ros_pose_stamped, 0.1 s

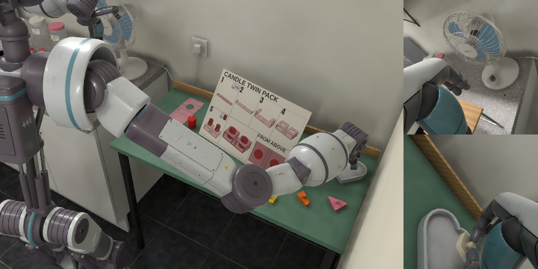R 398 -1005 861, -4 -32 -95, 98 -20 3, 1, tips 24 43 133, 28 73 135, 9 56 79. L 503 10 1186, 0 0 -100, -88 -48 0, 119, tips 21 14 152, 30 -130 154, 6 -130 154. Base. Camera -720 -657 1911, 73 16 -66, 21 -98 -1
right_pose: {position: {x: 0.3978, y: -1.0054, z: 0.8612}, orientation: {x: 0.765, y: 0.623, z: -0.118, w: 0.116}}
right_gripper: {position: 0.0011}
right_thumb: {thumb_x: 0.0243, thumb_y: 0.0429, thumb_z: 0.1328}
right_index: {index_x: 0.0275, index_y: 0.0727, index_z: 0.1348}
right_middle: {middle_x: 0.0088, middle_y: 0.0559, middle_z: 0.0792}
left_pose: {position: {x: 0.5026, y: 0.0101, z: 1.1865}, orientation: {x: -0.859, y: 0.512, z: 0.001, w: 0.001}}
left_gripper: {position: 0.1190}
left_thumb: {thumb_x: 0.0214, thumb_y: 0.0135, thumb_z: 0.1519}
left_index: {index_x: 0.0299, index_y: -0.1296, index_z: 0.1536}
left_middle: {middle_x: 0.0058, middle_y: -0.1302, middle_z: 0.1545}
base: {forward: 0.0000, left: 0.0000, turn_left: 0.000}

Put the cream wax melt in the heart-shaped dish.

right_pose: {position: {x: 0.4159, y: -1.0345, z: 0.8552}, orientation: {x: 0.767, y: 0.619, z: -0.122, w: 0.119}}
right_gripper: {position: 0.0006}
right_thumb: {thumb_x: 0.0252, thumb_y: 0.0475, thumb_z: 0.1310}
right_index: {index_x: 0.0278, index_y: 0.0692, index_z: 0.1332}
right_middle: {middle_x: 0.0088, middle_y: 0.0559, middle_z: 0.0799}
left_pose: {position: {x: 0.5024, y: 0.0105, z: 1.1865}, orientation: {x: -0.859, y: 0.512, z: 0.001, w: 0.000}}
left_middle: {middle_x: 0.0058, middle_y: -0.1301, middle_z: 0.1545}
